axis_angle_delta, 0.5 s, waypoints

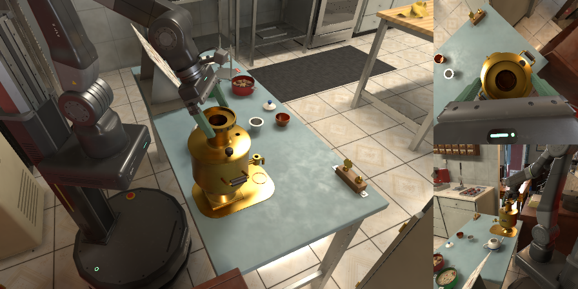R 470 -87 305, 42 -6 -91, -14 -99 0, 110. Camera 567 -629 722, -14 72 -68, 99 15 -4

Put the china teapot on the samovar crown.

position: -3.4 2.1 3.6; rotation: 0.98 -0.20 -0.09 0.5
